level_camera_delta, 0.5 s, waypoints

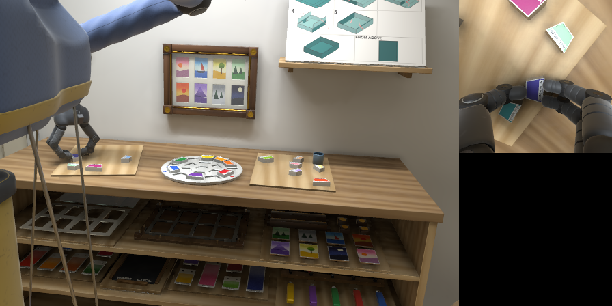R -501 444 1402, 0 100 1, -82 0 -57, 25, tips 0 -26 158, 15 21 160, -15 22 159. Base. Camera 1263, 1 29 96, 100 -3 0

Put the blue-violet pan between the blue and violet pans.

R502487500500500500485t500504499i500497500m500497500 B500500500
